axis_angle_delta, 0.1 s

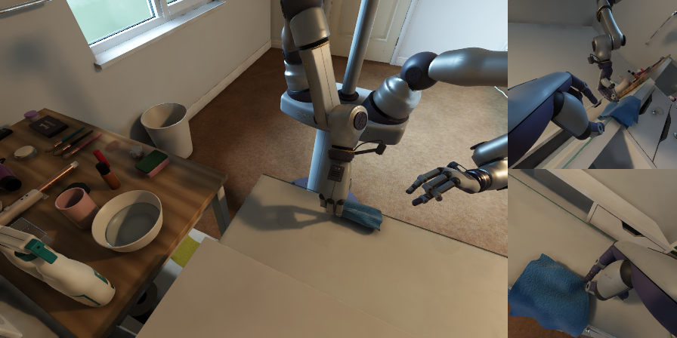R 486 152 767, -3 12 -99, 100 9 -1, 0, tips 17 42 136, 23 56 137, 6 33 81, -11 28 71. L 343 323 782, 65 -53 -54, -35 42 -84, 19, tips 17 -22 137, 25 -80 138, 6 -37 99, -11 -30 88. Camera 924 191 1358, -56 -40 -73, -54 84 -5

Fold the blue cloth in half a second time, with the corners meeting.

right position: 0.0 0.0 0.0; thumb: 0.3 2.9 -1.3; index: -0.2 -2.7 -1.5; middle: 0.0 0.0 -0.2; ring: 0.0 0.0 0.0
left position: 0.0 -1.9 -1.1; rotation: -0.87 0.25 -0.42 3.5; gripper: 2.0; thumb: 0.0 0.0 0.0; middle: 0.0 0.0 0.0; ring: 0.0 0.0 0.0
